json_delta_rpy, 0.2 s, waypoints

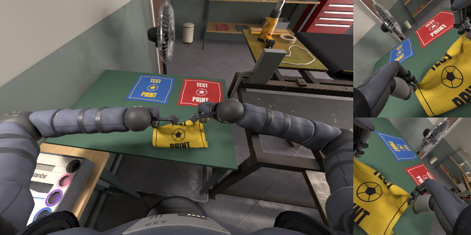R 483 -115 78, 5 0 -100, 97 24 5, 0, tips 21 48 120, 17 59 126, 6 43 124, -13 47 122, -27 49 109. L 463 92 76, 5 1 -100, -100 3 -5, 0, tips 15 -38 122, 22 -51 126, 2 -46 125, -13 -47 121, -28 -49 110. Base. Head 0 52. Camera 125 0 558, 62 0 -79, 0 -100 0

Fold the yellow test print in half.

{"right": {"position": {"x": -1.7, "y": 1.0, "z": 5.9}, "rotation": {"roll": 0.0, "pitch": -0.5, "yaw": 0.0}, "thumb": {"thumb_x": -1.5, "thumb_y": 22.1, "thumb_z": -12.9}, "index": {"index_x": 2.1, "index_y": -21.7, "index_z": -9.0}, "middle": {"middle_x": -0.8, "middle_y": -5.7, "middle_z": -4.0}, "ring": {"ring_x": 0.0, "ring_y": -0.1, "ring_z": 0.0}, "little": {"little_x": 0.1, "little_y": 0.1, "little_z": 0.0}}, "left": {"position": {"x": -1.6, "y": 1.0, "z": 5.9}, "rotation": {"roll": 0.0, "pitch": -1.0, "yaw": 0.0}, "thumb": {"thumb_x": 5.1, "thumb_y": -29.1, "thumb_z": -14.3}, "index": {"index_x": -3.0, "index_y": 22.7, "index_z": -11.2}, "middle": {"middle_x": 2.9, "middle_y": 9.2, "middle_z": -5.3}, "ring": {"ring_x": 0.0, "ring_y": -0.7, "ring_z": -0.1}, "little": {"little_x": 0.1, "little_y": 0.0, "little_z": 0.0}}, "head": {"pan": -0.2, "tilt": 0.0}}
